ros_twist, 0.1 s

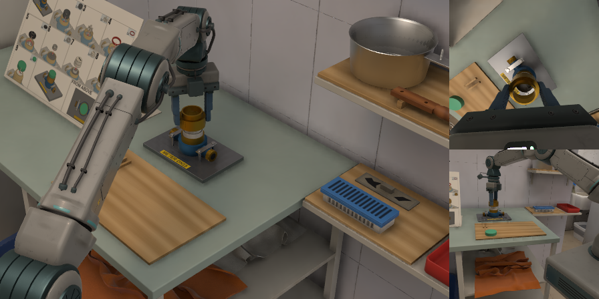R 725 150 901, 0 -1 -100, 71 -71 0, 59. Base. Camera -466 -603 1786, 72 40 -57, 50 -87 2

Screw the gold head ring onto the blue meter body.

twist: {linear: {x: -0.006, y: -0.006, z: -0.021}, angular: {x: 0.00, y: 0.00, z: 0.00}}
gripper: {position: 0.050}
cmd_vel: {linear: {x: 0.000, y: 0.000}, angular: {z: 0.00}}
